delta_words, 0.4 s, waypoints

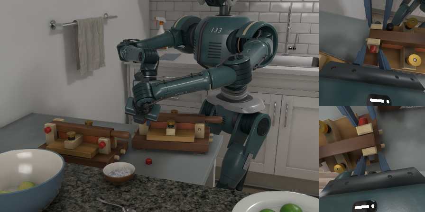R -48 440 1275, -3 97 -25, -99 1 15, 35. L -65 440 1177, -7 68 73, 96 25 -14, 35. Base. Camera 543, 0 31 95, 100 1 0

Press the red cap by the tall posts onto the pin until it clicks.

R right 1 up 35 away 6 tipaway 1 cw 10 tipright 2 L right 21 up 32 near 40 tipnear 4 B500500500
